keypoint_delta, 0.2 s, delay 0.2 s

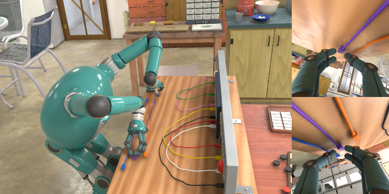R -125 869 1095, -14 68 -72, 85 -29 -45, 19, tips 0 -19 145, 12 18 147, -12 18 147. L -7 867 1702, 12 67 73, -95 29 -11, 20, tips 0 19 145, 12 -18 147, -12 -18 146. Base. Camera 1717, -4 47 88, 100 8 0

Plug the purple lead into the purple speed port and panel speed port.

R499508500496501501504499497t500501501i500497500m500498500 L500508500504499500496501500t500499500i500503500m500501500 B500500500
